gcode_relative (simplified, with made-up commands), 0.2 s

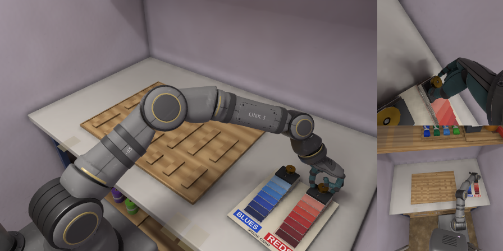R 564 -324 56, 0 0 -100, 29 -96 0, 23, tips 13 14 104, 13 63 105, 5 37 61. Base. Camera -15 -384 651, 58 53 -62, 65 -76 -4

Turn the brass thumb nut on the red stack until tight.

G91 G1 X-0.6 Y0.0 Z-0.7 A0.1 B0.1 C16.4 S22.3
M100 (thumb) 0.0 1.0 0.0
